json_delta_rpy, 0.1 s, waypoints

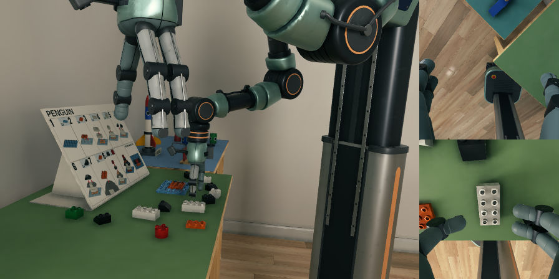R 257 -253 52, 0 0 -100, -59 -80 0, 53, tips 0 -35 133, 12 34 134, -12 34 134. L 593 190 314, 0 0 -100, 0 -100 0, 126, tips 0 75 145, 12 -74 147, -12 -74 147. Base. Camera 739 558 349, -53 -83 -15, -84 53 6

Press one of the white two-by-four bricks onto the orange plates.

{"right": {"position": {"x": 0.4, "y": 0.0, "z": -6.3}, "grip": 0.40, "thumb": {"thumb_x": 0.0, "thumb_y": 3.0, "thumb_z": -2.0}, "index": {"index_x": 0.0, "index_y": -2.5, "index_z": -2.0}, "middle": {"middle_x": 0.0, "middle_y": -2.5, "middle_z": -2.0}}, "left": {"position": {"x": 0.5, "y": 0.0, "z": -0.2}}, "base": {"forward": 0.7, "left": 0.1, "turn_left": 0.0}}
